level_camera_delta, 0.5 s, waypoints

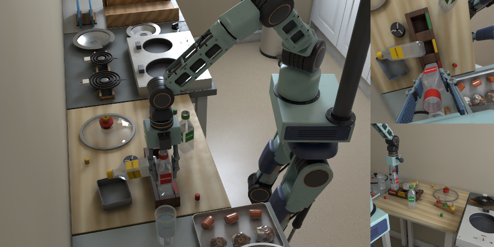R -66 996 979, 1 100 -3, 98 0 22, 45. Base. Camera 1972, 0 64 77, 100 0 0

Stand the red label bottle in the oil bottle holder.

R500513500500500500490
